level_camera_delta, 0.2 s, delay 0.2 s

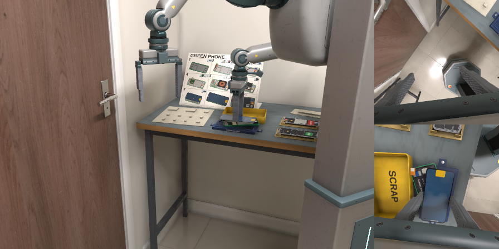R 222 477 1433, 1 100 0, -36 0 -93, 75. L -97 315 1180, 0 100 0, 91 0 42, 128. Base. Camera 534, 0 34 94, 100 0 0

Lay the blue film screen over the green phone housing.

R479521512500499500497 L499500500 B500500500
